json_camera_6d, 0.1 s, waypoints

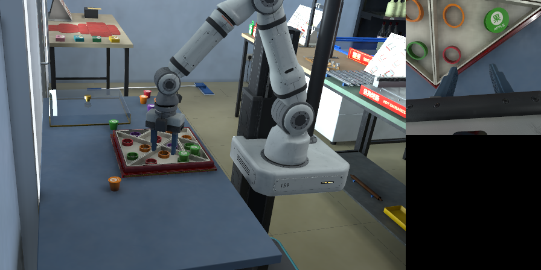R -123 43 1383, -8 91 41, 96 18 -21, 54. Base. Camera 1478, 9 -91 -40
{"arm": {"position": [-0.123, 0.043, 1.383], "rotation": [0.264, -0.379, 0.887, 0.961, 0.180, -0.209], "gripper": 0.054}, "base": [0.000, 0.000, 0.000]}

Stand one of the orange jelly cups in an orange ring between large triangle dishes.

{"arm": {"position": [-0.223, 0.084, 1.303], "rotation": [0.273, -0.374, 0.886, 0.959, 0.184, -0.217], "gripper": 0.054}, "base": [0.000, 0.000, 0.000]}
